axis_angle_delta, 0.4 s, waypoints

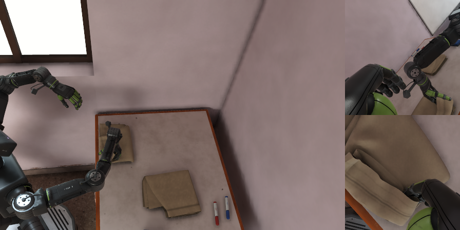R 546 -73 61, -61 17 -78, 75 -20 -63, 94, tips 15 -8 124, 21 101 125, 4 102 125, -12 102 122, -28 100 105. L 460 115 381, 16 -30 -94, -46 82 -35, 55, tips 15 -12 125, 21 -81 126, 4 -82 125, -12 -82 122, -28 -84 109. Base. Camera 63 -943 1673, 48 42 -77, 76 -64 13

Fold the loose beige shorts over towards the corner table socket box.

right position: -0.1 0.1 -0.1; rotation: -0.03 -1.00 0.02 0.4; gripper: 8.4; thumb: 0.0 0.5 0.0; index: 0.0 -0.6 0.0; middle: 0.0 -0.5 0.0; ring: 0.0 -0.5 0.0; little: 0.0 -0.4 0.2
left position: 0.0 0.0 0.0; rotation: 0.47 0.88 0.11 0.1; gripper: 5.5; thumb: 0.0 0.1 0.0; index: 0.0 0.0 0.0; middle: 0.0 0.1 0.0; little: 0.0 0.0 0.0
base: 0.0 0.0 0.0
